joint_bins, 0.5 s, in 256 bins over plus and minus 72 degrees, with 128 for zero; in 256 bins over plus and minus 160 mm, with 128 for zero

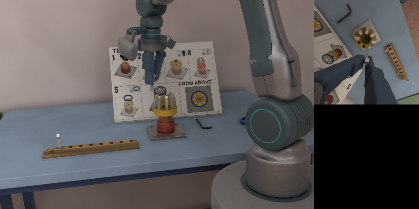R joints -30 11 105 2 60 -11, 451 253 188, 5 6 -100, -65 76 1, 7. Torso joints 69. Camera -712 408 491, 94 -14 -32, -16 -99 -4

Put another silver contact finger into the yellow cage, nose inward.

130 134 132 127 122 124 0 128
